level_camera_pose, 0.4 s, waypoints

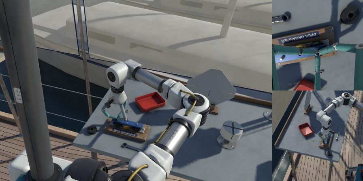R -62 819 806, -1 100 0, -52 0 86, 9, tips 0 -11 166, 10 5 167, -9 5 167. Camera 855, 2 61 79, 100 -4 0
R485705451499600500448500586009t500500500i500500500m500500500

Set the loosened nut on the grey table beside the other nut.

R483700459500600500470500595000t500503498i495498497m504498497
